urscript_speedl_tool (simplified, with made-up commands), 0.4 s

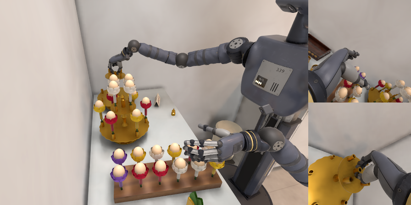R -241 442 1057, -14 98 16, -99 -15 6, 12, tips 14 31 124, 22 57 125, 4 58 125, -11 43 56, -22 42 51. L 138 365 398, -84 16 52, 54 10 84, 96, tips 15 12 123, 21 -106 124, 4 -106 125, -13 -107 122, -28 -104 102. Base. Camera 691, 2 53 85, 100 -3 0

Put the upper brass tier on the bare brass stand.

right: speedl(in_tool([0.004, -0.003, 0.023, 0.00, 0.00, 0.00]), a=5)
right: rq_move(255)
right: set_thumb([0.000, 0.000, 0.000])
right: set_index([0.001, 0.003, 0.004])
right: set_middle([0.000, 0.000, 0.000])
right: set_ring([0.000, 0.000, 0.000])
right: set_little([0.000, 0.000, 0.000])
left: speedl(in_tool([0.000, 0.000, 0.000, 0.00, 0.00, 0.00]), a=5)
left: rq_move(0)
left: set_thumb([0.000, 0.000, 0.000])
left: set_index([0.000, 0.000, 0.000])
left: set_middle([0.000, 0.000, 0.000])
left: set_ring([0.000, 0.000, 0.000])
left: set_little([0.000, 0.000, 0.000])
set_base([0.000, 0.000, 0.000])
